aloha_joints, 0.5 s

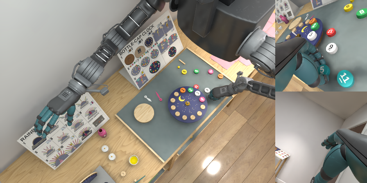R joints 57 12 -30 92 5 -57 32, 747 -83 649, 72 16 -67, 67 6 74, 96, tips 15 -12 123, 21 106 124, 4 106 125, -13 107 122. L joints -26 56 -75 113 -64 -38 81, 6 150 25, 1 0 -100, -72 70 0, 24, tips 15 -26 124, 23 -65 125, 6 -66 125, -10 -40 64. Torso joints 561. Base. Camera 677 313 1439, -24 -34 -91, -71 70 -8
[-0.458, 0.985, -1.313, 1.967, -1.117, -0.657, 1.419, 0.25, 0.015, -0.026, 0.124, 0.023, -0.065, 0.125, 0.006, -0.066, 0.125, -0.010, -0.040, 0.064, 0.988, 0.217, -0.524, 1.599, 0.085, -0.988, 0.560, 1.00, 0.015, -0.012, 0.123, 0.021, 0.106, 0.124, 0.004, 0.106, 0.125, -0.013, 0.107, 0.122, 0.561, 0.000, 0.000, 0.000]

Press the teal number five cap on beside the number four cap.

[-0.427, 1.078, -1.317, 2.124, -0.977, -0.651, 1.252, 0.09, 0.018, -0.056, 0.113, 0.022, -0.052, 0.120, 0.006, -0.050, 0.118, -0.010, -0.041, 0.059, 0.989, 0.216, -0.524, 1.597, 0.085, -0.987, 0.561, 1.00, 0.015, -0.012, 0.123, 0.021, 0.106, 0.124, 0.004, 0.106, 0.125, -0.013, 0.107, 0.122, 0.561, 0.000, 0.000, 0.000]
